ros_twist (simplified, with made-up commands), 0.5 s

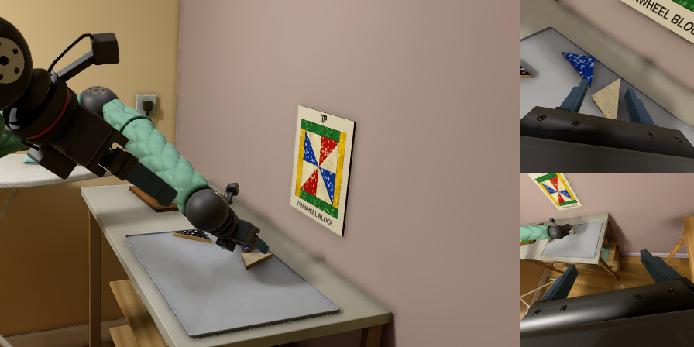R 466 -568 372, 74 32 -60, 31 -94 -12, 110. L 879 -46 47, 71 39 -58, 48 -88 0, 64. Base. Camera 311 -1188 540, 44 87 -24, 90 -44 7

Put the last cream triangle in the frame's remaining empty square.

right_twist: {linear: {x: 0.000, y: -0.001, z: 0.000}, angular: {x: 0.00, y: 0.00, z: 0.00}}
right_gripper: {position: 0.110}
left_twist: {linear: {x: 0.002, y: -0.003, z: -0.034}, angular: {x: 0.00, y: 0.00, z: 0.00}}
left_gripper: {position: 0.064}
cmd_vel: {linear: {x: 0.000, y: 0.000}, angular: {z: 0.000}}
